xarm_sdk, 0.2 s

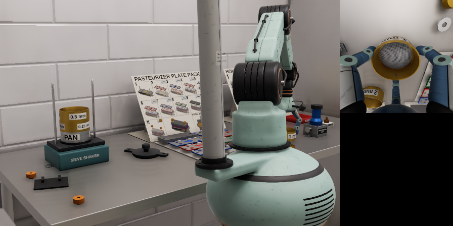R 320 -525 40, 0 1 -100, 50 86 1, 94, tips 0 -56 147, 48 26 147, -47 25 147. Base. Camera -771 842 460, 80 -57 -20, -59 -81 0
arm.set_servo_cartesian([319.7, -524.9, 40.3, 179.7, -0.4, 149.8])
arm.set_gripper_position(563)
arm.move_thumb(0.0, -56.5, 146.7)
arm.move_index(48.3, 26.5, 146.6)
arm.move_middle(-47.1, 25.4, 146.5)
base.move(0.0, 0.0, 0.0)

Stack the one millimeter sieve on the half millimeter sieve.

arm.set_servo_cartesian([320.4, -520.5, 76.2, 179.6, -0.4, 149.8])
arm.set_gripper_position(476)
arm.move_thumb(0.0, -27.5, 142.6)
arm.move_index(7.4, 5.5, 134.6)
arm.move_middle(-6.1, 4.4, 133.5)
